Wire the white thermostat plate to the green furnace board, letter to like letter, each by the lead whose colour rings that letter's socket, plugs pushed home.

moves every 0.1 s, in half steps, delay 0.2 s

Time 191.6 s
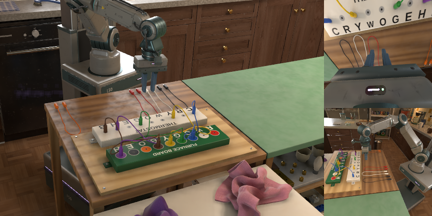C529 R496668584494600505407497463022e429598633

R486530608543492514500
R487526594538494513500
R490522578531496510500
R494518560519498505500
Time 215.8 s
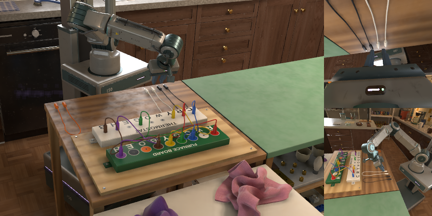C529 R504678624480583552406500465022e433614620

R492520525531500513500
R495526522532500511500e521540481
R495532519525500508500e523524488
R496534515516500506500e518518491
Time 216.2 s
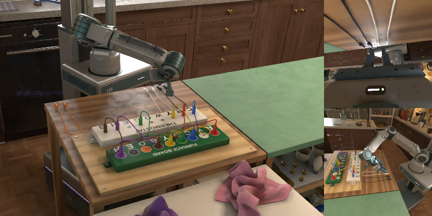C529 R502683630474566570406500465022e436623615

R496530507e512510495
R497524503502500501500e508502499
R500512503
hold
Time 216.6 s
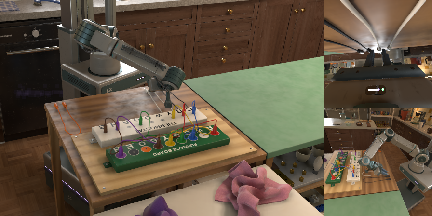C529 R502690632471557577406500465022e440627613

R500502500
hold
hold
R500502500500500500478
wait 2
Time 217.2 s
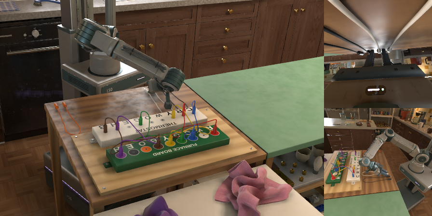C529 R502690632471557577406500465022e440627613

hold
R500490500
R500468500
R499446494491498495500
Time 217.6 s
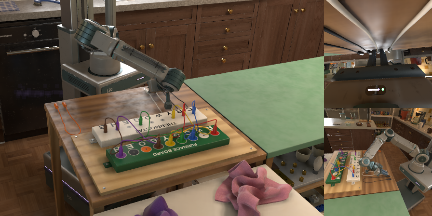C529 R502690632471557577406500465011e440627614

R501438486479494485500
R502442473469490477500
R503452459465488476500
R505466447464488475500
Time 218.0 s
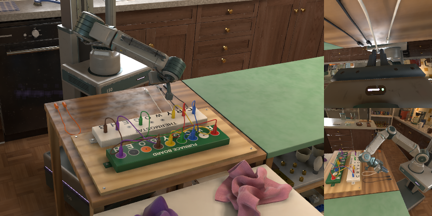C529 R502681631473564572407502463011e438619617

R506478440464490475500
R505486434464490475500
R505492434465490476500
R505492434466488475500
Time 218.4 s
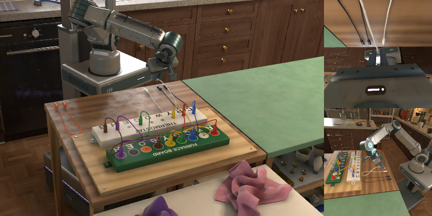C529 R503673618483587547412509453011e432608624

R505492434465488473500
R505492434464490475500
R505492434464490475500
R506492433464490475500
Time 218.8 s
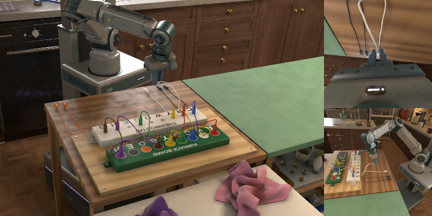C529 R504671606496597525418511444011e427606626

R506492433464490475500
R506492433464490475500
R505494434465488473500
R505492434465488473500e452518505
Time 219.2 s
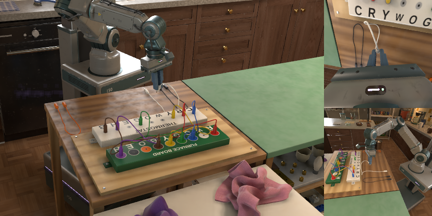C529 R506669589516599496426509434011e417604630

R505492434464490475500e456520503
R506494433465492476500
R506498430470492480500
R506510433479494485500
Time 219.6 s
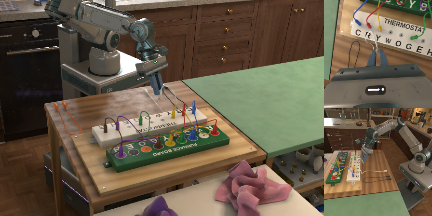C529 R507668577533591475432505427011e410607631

R507524438
R507532454
R507532472
R505524488
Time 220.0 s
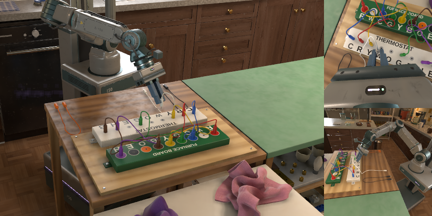C529 R509670561544582464436500423011e408615626

hold
R500502500
hold
hold
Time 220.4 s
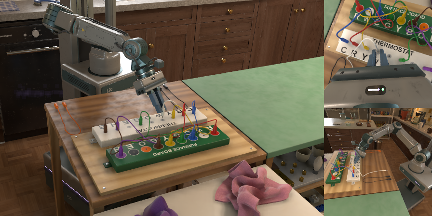C529 R510674559544582463436500423011e409616625

hold
R500502500
R500504500
R502508501
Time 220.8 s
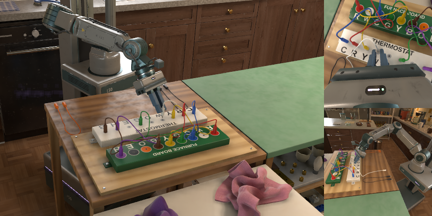C529 R510674559544582463436500423011e409616625

R502510501
R500512500
R500512500
R500512500
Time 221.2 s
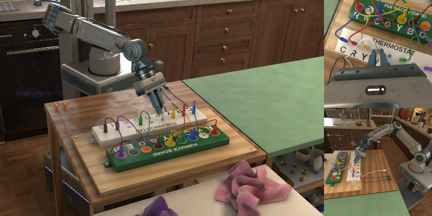C529 R510676559544582463436500423011e409617625

R500512500
R500514500
R500516500
R500518500
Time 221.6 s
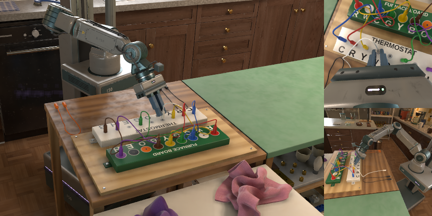C529 R510678559544582463436500423011e409618624

R498522499
R498524499
R498524499
R498526499
